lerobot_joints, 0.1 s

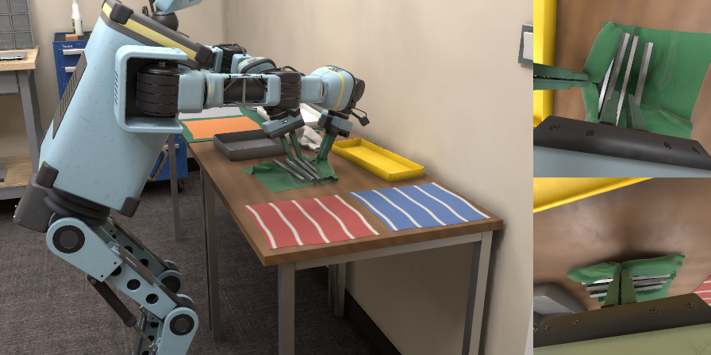R joints 113 -12 -98 25 -74 99 -150, 568 7 828, -38 0 -93, 12 -99 -5, 2. L joints 112 24 -96 111 -117 73 4, 482 16 831, 29 -19 -94, -96 -6 -28, 14. Torso joints 376. Base. Camera -106 -1612 1381, 28 90 -34, 95 -30 -1
{"right_j1.pos": 112.6, "right_j2.pos": -12.2, "right_j3.pos": -97.8, "right_j4.pos": 24.7, "right_j5.pos": -73.6, "right_j6.pos": 99.2, "right_j7.pos": -150.2, "right_grip.pos": 2, "left_j1.pos": 112.3, "left_j2.pos": 23.8, "left_j3.pos": -96.4, "left_j4.pos": 111.3, "left_j5.pos": -116.5, "left_j6.pos": 72.6, "left_j7.pos": 3.9, "left_grip.pos": 13, "t1.pos": 375.6, "forward.pos": 0.0, "left.pos": 0.0, "turn_left.pos": 0.0}

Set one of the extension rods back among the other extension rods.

{"right_j1.pos": 112.6, "right_j2.pos": -12.2, "right_j3.pos": -97.8, "right_j4.pos": 24.7, "right_j5.pos": -73.6, "right_j6.pos": 99.1, "right_j7.pos": -150.2, "right_grip.pos": 0, "left_j1.pos": 113.5, "left_j2.pos": 21.3, "left_j3.pos": -98.6, "left_j4.pos": 114.2, "left_j5.pos": -123.5, "left_j6.pos": 76.7, "left_j7.pos": 9.3, "left_grip.pos": 8, "t1.pos": 375.5, "forward.pos": 0.0, "left.pos": 0.1, "turn_left.pos": 0.0}
